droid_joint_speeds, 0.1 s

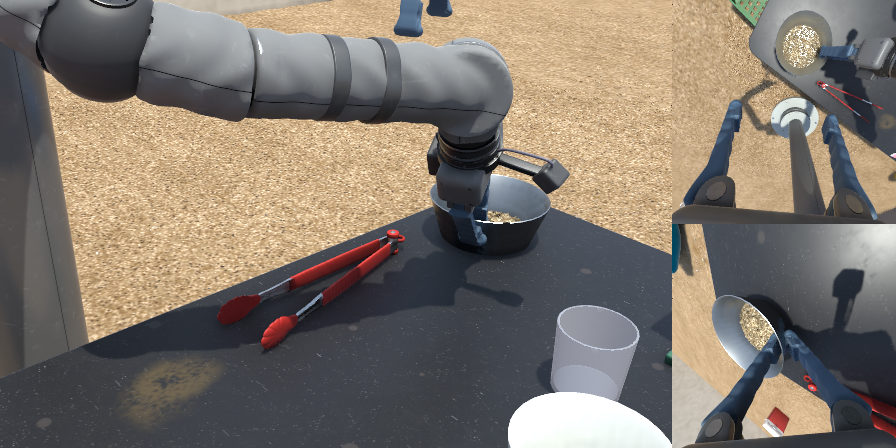R joints 63 12 -74 52 -113 71 -160, 662 18 781, 7 50 -86, -16 -85 -51, 2. L joints 83 30 -73 91 131 -131 98, 565 139 1012, 0 0 -100, -14 -99 0, 124. Camera 694 -803 1191, -22 86 -45, 97 26 2

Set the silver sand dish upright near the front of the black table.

[0.01, -0.01, -0.02, -0.03, -0.01, 0.02, -0.01, 0.69, 0.00, 0.00, 0.00, 0.00, 0.00, 0.00, 0.00, 0.00]
